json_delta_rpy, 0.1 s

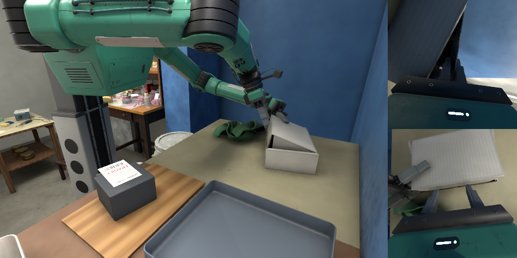R 598 133 135, 41 0 -91, 0 -100 0, 60. L 667 192 103, 40 -90 -17, 33 -3 94, 9. Base. Camera 577 -650 396, -30 88 -37, 95 31 -3

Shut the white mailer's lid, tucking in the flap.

{"right": {"position": {"x": 14.5, "y": -7.1, "z": -1.8}, "rotation": {"roll": 0.0, "pitch": 1.4, "yaw": 0.1}}, "left": {"grip": 0.06}}
